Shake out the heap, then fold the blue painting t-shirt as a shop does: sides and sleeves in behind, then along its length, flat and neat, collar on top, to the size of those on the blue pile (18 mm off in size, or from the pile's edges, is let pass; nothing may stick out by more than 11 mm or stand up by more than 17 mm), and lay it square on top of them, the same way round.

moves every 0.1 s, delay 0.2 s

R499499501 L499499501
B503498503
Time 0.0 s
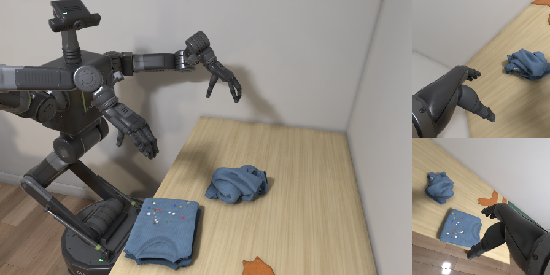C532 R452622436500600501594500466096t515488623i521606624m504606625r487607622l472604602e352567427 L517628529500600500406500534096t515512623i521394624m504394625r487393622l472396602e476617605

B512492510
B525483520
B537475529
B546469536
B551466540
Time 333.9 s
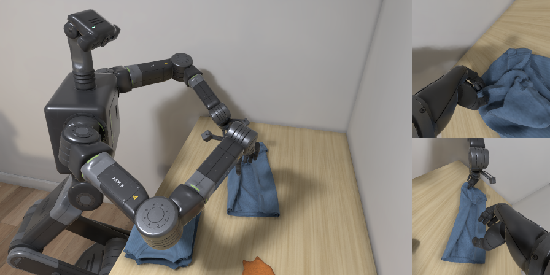C532 R529655457502600508526491596043t515518625i521576625m504576625r488577622l473579609e475632373 L528689541500600500458500409021t515471625i521437625m504434625r487437622l473435609e473614578

Lt499495500i500505500m500505500r500506500l500504500
L498499499t500495500i500505500m500505500r500506500l500504500
Lt500494500i500506500m500505500r500506500l500504500
Lt500494500i500506500m500505500r500506500l500504500
Lt500494500i500506499m500505500r500505499l500504500
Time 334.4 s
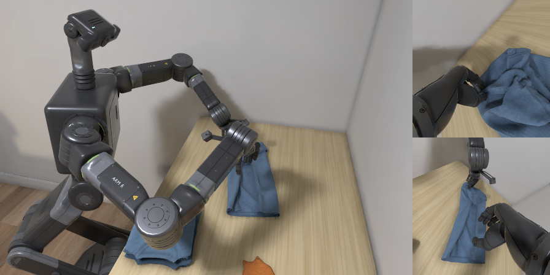C532 R529655457502600508526491596043t515518625i521576625m504576625r488577622l473579609e475632373 L528689540500600500458500409004t515463625i521445626m504442625r487447622l472442609e473615577

Lt500493499i500507498m500505500l500504500
Lt500492499m500506500l500505500
Lt500497499i499504499m500506500l500505500
Lt501490497i498507498m500503498
Lt503472490i497516494m500508496
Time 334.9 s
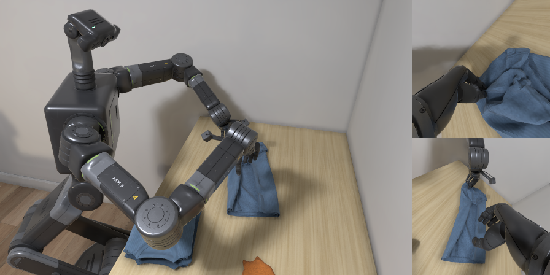C532 R529655457502600508526491596043t515518625i521576625m504576625r488577622l473579609e475632373 L528689540500600500458500409000t514461626i522448626m504448627r487453621l472449609e473615577

Lt505459481i497522489m501511493
L499498501t507455477i498525487m501513493
L498496501500502500500
L496494502500504500500
L494491503500507500500
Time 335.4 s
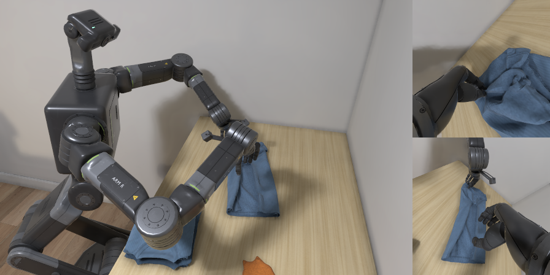C532 R529655457502600508526491596043t515518625i521576625m504576625r488577622l473579609e475632373 L528689540500600500458500409000t514458626i522447626m505448627r487453621l472451609e473615577

L493489504500510500500
L492487505500511499500
L492486505500512499500
L492486505500511500500
L493488505500510500500
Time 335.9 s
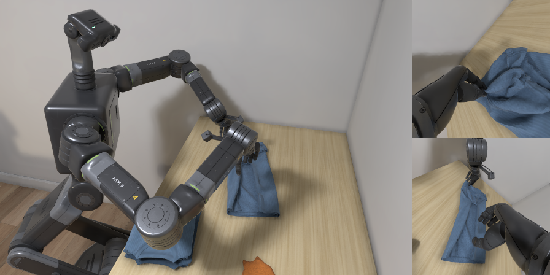C532 R529655457502600508526491596043t515518625i521576625m504576625r488577622l473579609e475632373 L525684542500600500445500417000t514458626i522448626m507448627r487453621l472451609e469611584

L495491503500508500500i496525488
L496493502500506500500
hold
hold
hold
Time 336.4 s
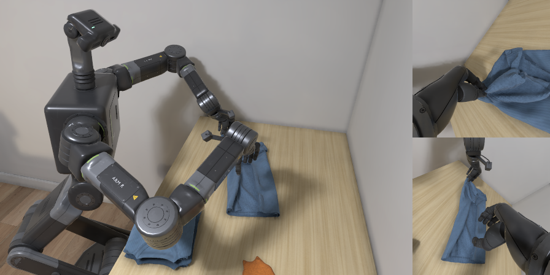C532 R529655457502600508526491596043t515518625i521576625m504576625r488577622l473579609e475632373 L523680543500600500433500425000t514458626i522449626m507448627r487453621l472451609e465608589

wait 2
R499497495501501499500 L499495500500503499500
R499496489502503498500 L499491499500506499500e497491502
R498494482504504498500 L499485498501510498500e495490504
R498493477505505498500 L500481496501512498500e493489506
R499492472505506497500 L500478494501515498500
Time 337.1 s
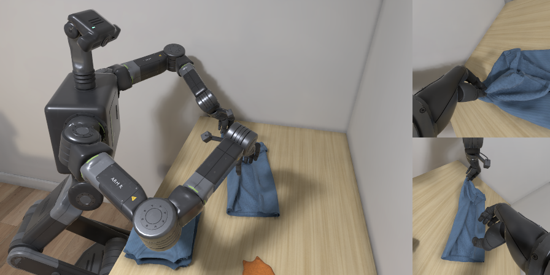C532 R529655455503599510528490596043t515518625i521576625m504576625r488577622l473579609e474632372 L523679543501600500430501428000t513458626i522449626m507448627r487453621l472451609e465607589

R499491470505506497500 L501475493502517497500
R499491469506506497500 L500474492502518497500
R499491469506506497500 L501471491501518497500
R499491469506506497500 L501471491501518497500
R499490468506507497500 L501471490502518497500e490485505
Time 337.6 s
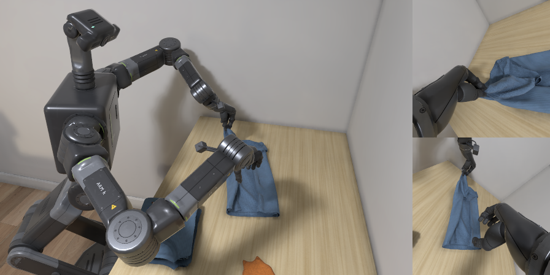C532 R529651442509598519536479591043t515518625i521576625m504576625r488577622l473579609e462630361 L523668540505600502414506449000t513458626i522450626m507448627r487453621l472451609e460601593

R499491469506507498500e472490483 L501470489501517496500
R499491469506507498500 L501469487500517494500
R499490469506506497500 L502468486500517493500
R498492470505506497500 L502468485500517492500
R499492472505506497500 L502466484499516492500
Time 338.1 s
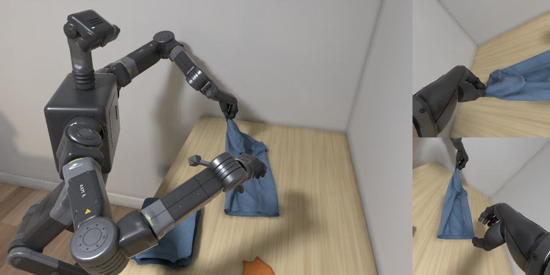C532 R529646424517594529546467582043t515518625i521576625m504576625r488577622l473579609e445625351 L525651533514599501403514481000t513458626i522450626m507447627r487453621l472451609e454594597

R499492474505506497500 L502465482498516492500
R499493480504504498500 L503465480499516492500
R498495486502503499500 L504464479499516492500e496489499
R499497494 L504463478499517492500
L504463478499517492500
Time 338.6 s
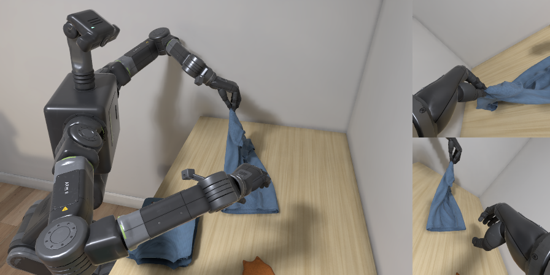C532 R530643412524591534551458575043t515518625i521576625m504576625r488577622l473579609e437621348 L527636524525597495404526506000t513458625i522450626m507447627r487453621l472451609e452592598

R499499501500500500500 L504463477499516492500
L504463477498516492500
L504461477497515491500e502492494
L504462478496514491500e502492494
L504462478495513491500e504494493
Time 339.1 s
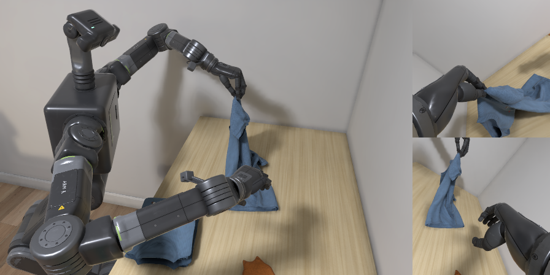C532 R529643410525590535552457574043t515518625i521576625m504576625r488577622l473579609e435620348 L530618512536592485414539533000t513458625i522450626m507447627r487453621l472451609e452587596

L505461477494512492500e506495492
L505460476493511492500e508496490
L505460475493511492500e509495488
L506460474493512491500
L506458474493512491500
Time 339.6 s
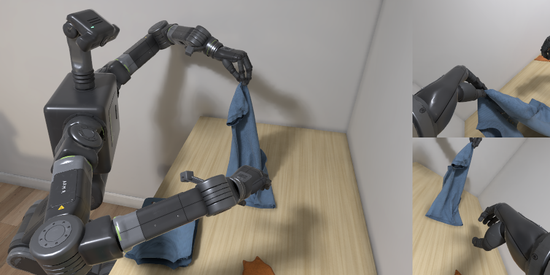C532 R529643410525591535552457574043t515518625i521576625m504576625r488577622l473579609e435620348 L533598499543585469429553546000t512458625i522450626m507447627r487453621l472451609e454584592

L505462476494511492500
L505465479495509493500
L504473483496507494500
L502480488496505496500
L500488494498503497500
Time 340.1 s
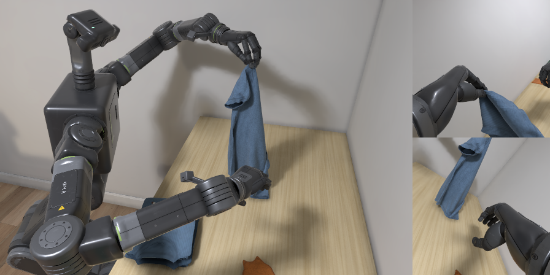C532 R530643410525591535552458574043t515518625i521576625m504576625r488577622l473579609e435620348 L537577484547574451448568552000t512458625i522450626m507447627r487453621l472451609e462583582

hold
hold
L499500501499500500500
hold
L499499501
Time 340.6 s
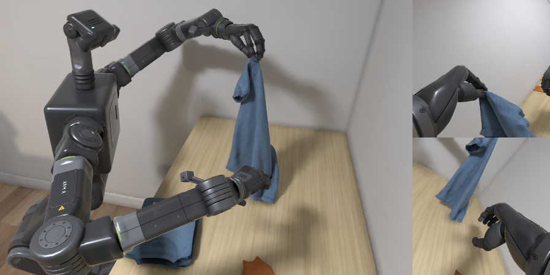C532 R529643410525591535552457574043t515518625i521576625m504576625r488577622l473579609e435620348 L538573481547571448453570553000t512458625i522450626m507447627r487453621l472452609e463583581

hold
hold
R498498502 L497498502
hold
hold
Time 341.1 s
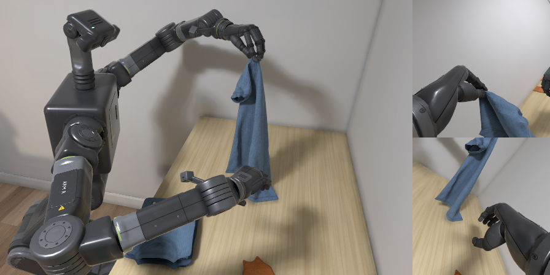C532 R530643410525591535552457574043t515518625i521576625m504576625r488577622l473579609e435620348 L538573481547571447452571552000t512458625i522450626m507447627r487453621l472452609e463583581

hold
R499499501
hold
hold
hold
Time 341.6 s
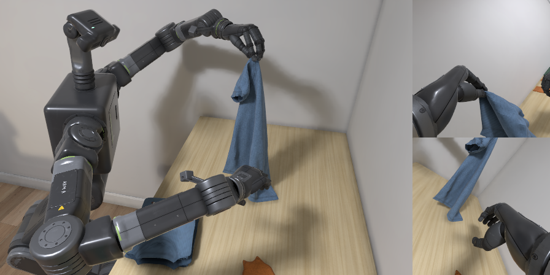C532 R529643411525590535552457574043t515518625i521576625m504576625r488577622l473579609e435620348 L538573481547571447452571552000t512458625i522450626m507447627r487453621l472452609e463583581

hold
hold
hold
hold
hold
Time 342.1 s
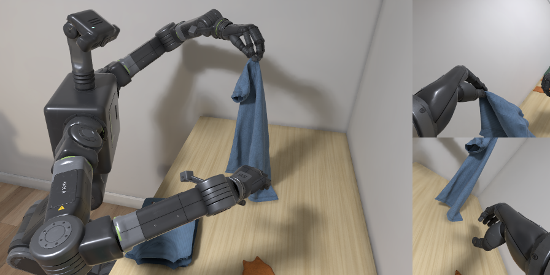C532 R529643411525591535552457574043t515518625i521576625m504576625r488577622l473579609e435620348 L538573481547571447452571552000t512458625i522450626m507447627r487453621l472452609e463583581

hold
hold
hold
hold
B502499504
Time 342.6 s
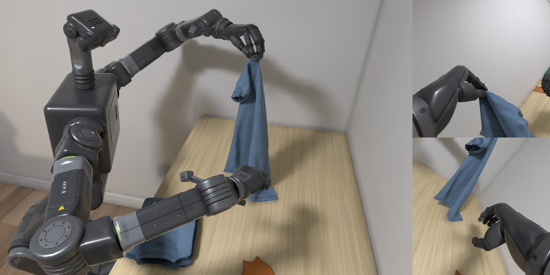C532 R529643411525591535552457574043t515518625i521576625m504576625r488577622l473579609e435620348 L538573481547571447452571552000t512458625i522450626m507447627r487453621l472452609e463583581

B509494517
B519488536
B528483552
B533481559
B531481556
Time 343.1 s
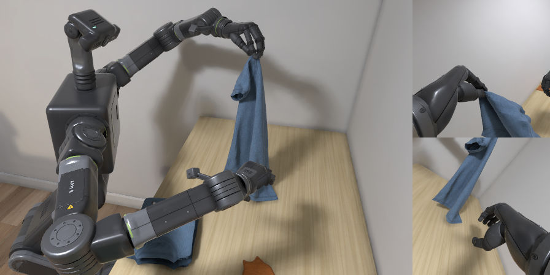C532 R535642415524590536548457576043t515518625i521576625m504576625r488577622l473579609e445620348 L539572486550570450450571550000t512458625i522450626m507447627r487453621l472452609e462583582

B525485546
B514491528
hold
hold
hold
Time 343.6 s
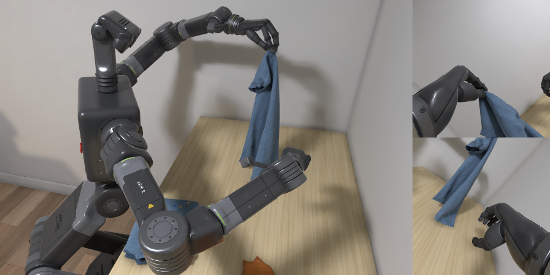C532 R562644434516591539535458584043t515518625i521576625m504576625r488577622l473579609e482620352 L555574504557571459442570541000t512458625i522450626m507447627r487453621l472452609e458583586

hold
hold
hold
hold
hold
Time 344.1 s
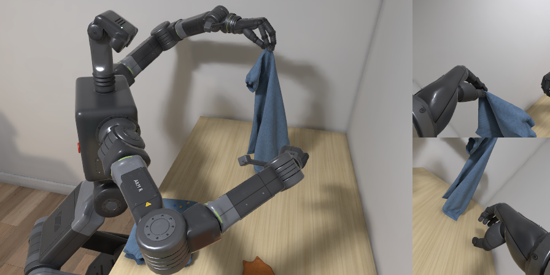C532 R560643434517591539535457584043t515518625i521576625m504576625r488577622l473579609e482620352 L553573504557571459442571541000t512458625i522450626m507447627r487453621l472452609e458583585

hold
hold
hold
hold
hold
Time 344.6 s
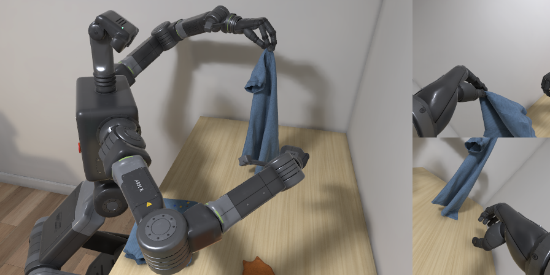C532 R560643434517590539535457583043t515518625i521576625m504576625r488577622l473579609e482620352 L553573505558571459442571541000t512458625i522450626m507447627r487453621l472452609e458583586

hold
hold
hold
hold
hold
